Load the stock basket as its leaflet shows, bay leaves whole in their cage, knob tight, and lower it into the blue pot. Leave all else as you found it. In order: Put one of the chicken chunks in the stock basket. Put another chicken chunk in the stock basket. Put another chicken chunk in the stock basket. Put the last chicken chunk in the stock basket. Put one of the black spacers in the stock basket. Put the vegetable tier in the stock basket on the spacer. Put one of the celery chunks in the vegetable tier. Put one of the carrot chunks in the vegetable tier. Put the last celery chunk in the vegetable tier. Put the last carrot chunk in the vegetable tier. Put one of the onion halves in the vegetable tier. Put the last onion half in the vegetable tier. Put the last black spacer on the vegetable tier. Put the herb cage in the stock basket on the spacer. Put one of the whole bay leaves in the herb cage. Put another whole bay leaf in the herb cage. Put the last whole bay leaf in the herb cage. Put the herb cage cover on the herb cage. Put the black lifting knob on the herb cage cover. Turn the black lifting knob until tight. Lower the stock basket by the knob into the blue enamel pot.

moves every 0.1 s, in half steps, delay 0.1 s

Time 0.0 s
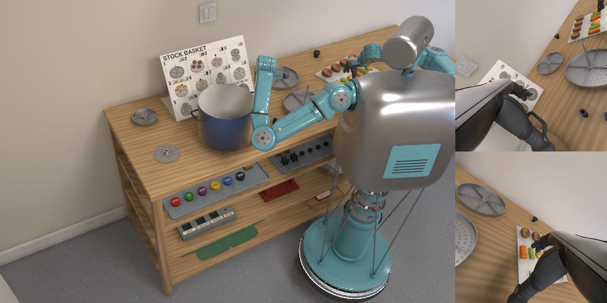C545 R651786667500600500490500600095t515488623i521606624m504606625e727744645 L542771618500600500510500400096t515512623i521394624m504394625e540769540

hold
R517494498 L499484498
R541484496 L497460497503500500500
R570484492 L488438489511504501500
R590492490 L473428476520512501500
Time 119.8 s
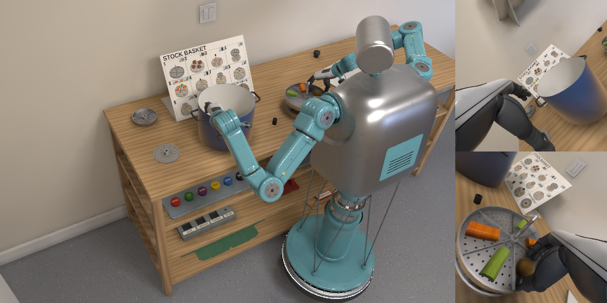C545 R615801660497600502413497549046t515516625i521578626m504577625e703728666 L494758547489594532531534411096t515512623i521394624m504394625e540778491

R531442526500512500500m500504500e543462486
R558458553500522500500e562480477
R577478573499530498500e576496471
R587494581499534498500e577508467
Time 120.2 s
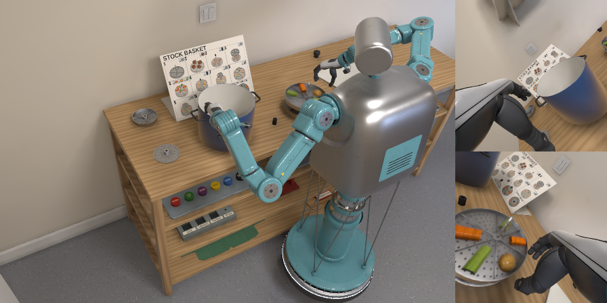C545 R623790668497600502419496558055t515511625i521582626m504582625e711721663 L493758547489594532531534411096t515512623i521394624m504394625e539779491

R591506582499536498500e572514466
R592510584499536498500e563516466
R592512584500536497500e556518467
R592508584500536497500e546512470
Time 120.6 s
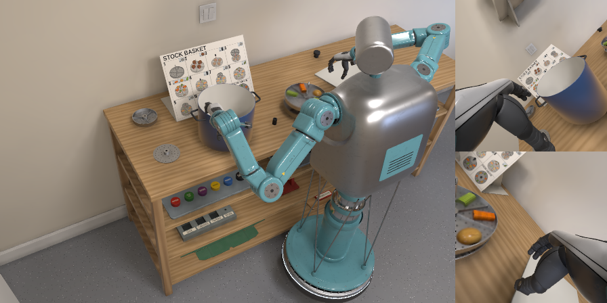C545 R642791686498600501437498578056t515511625i521582626m504582625e727724656 L493758547489594532531534411096t515512623i521394624m504394625e540779491

R592510584500536497500e536512474
R590510584500536500500e527514479
R590508584500536500500e522506483
R591508582499536498500e515510487
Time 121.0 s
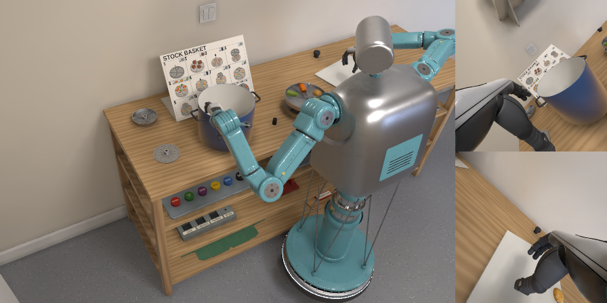C545 R662794704499600501460499592056t515511625i521582626m504582625e735727650 L493758547489594532531534411096t515512623i521394624m504394625e540779491

R592508584499536498500e508514493
R592510584500536497500
R590510584502536499500
R587514581500534500500
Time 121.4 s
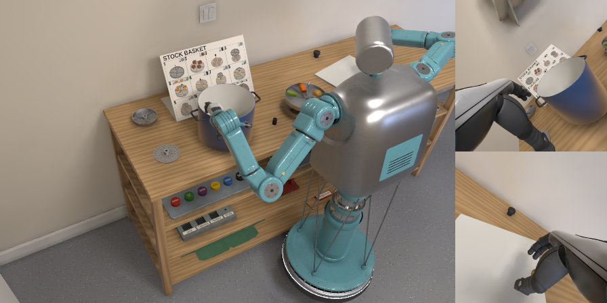C545 R682796722500600500486500599056t515511625i521582626m504582625e737729649 L494758547489594532531534411096t515512623i521394624m504394625e540779491

R577528573500530500500
R566542559502526499500
R536552535502516499500e473508521
R511552512
